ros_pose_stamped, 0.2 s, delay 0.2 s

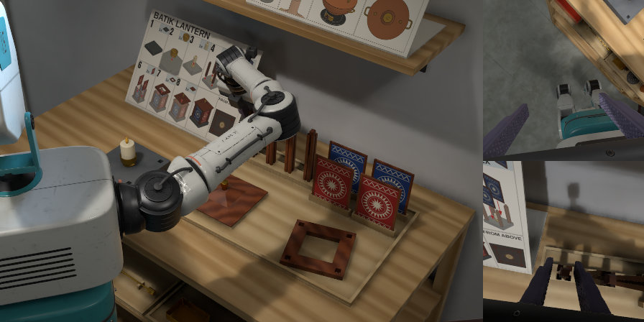R 564 -574 949, 27 -33 -90, -77 -64 0, 38. L 284 112 1211, 0 0 -100, 0 -100 0, 128. Base. Camera -885 -145 1991, 76 -21 -61, -25 -97 1
right_pose: {position: {x: 0.5644, y: -0.5740, z: 0.9495}, orientation: {x: 0.884, y: -0.413, z: 0.198, w: 0.094}}
right_gripper: {position: 0.0383}
left_pose: {position: {x: 0.2840, y: 0.1118, z: 1.2110}, orientation: {x: 1.000, y: 0.000, z: 0.000, w: 0.001}}
left_gripper: {position: 0.1280}
base: {forward: 0.0000, left: 0.0000, turn_left: 0.000}

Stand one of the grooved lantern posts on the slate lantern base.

right_pose: {position: {x: 0.5644, y: -0.5740, z: 0.9519}, orientation: {x: 0.884, y: -0.413, z: 0.197, w: 0.094}}
right_gripper: {position: 0.0000}
left_pose: {position: {x: 0.2840, y: 0.1117, z: 1.2110}, orientation: {x: 1.000, y: 0.000, z: 0.000, w: 0.001}}
base: {forward: -0.0002, left: 0.0000, turn_left: 0.000}
